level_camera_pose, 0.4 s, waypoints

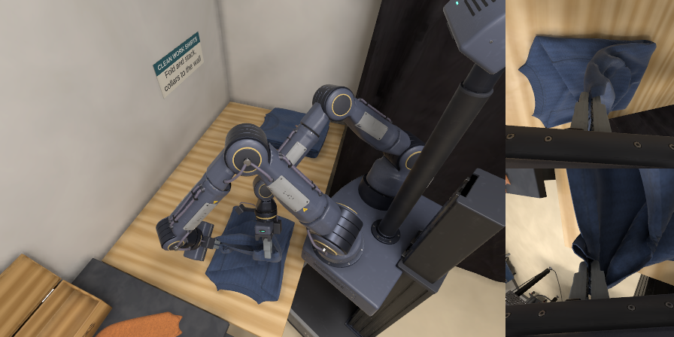R 12 822 380, 2 83 -55, 24 53 81, 3. L -161 821 414, 35 89 29, 26 -40 88, 4. Base. Camera 980, -3 74 67, 100 5 0
R503705345502583445524553581003 L460705354535589529526460588004 B500500500

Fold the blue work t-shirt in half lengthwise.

R501714339505582443524555580000 L458714348537587532526457587000
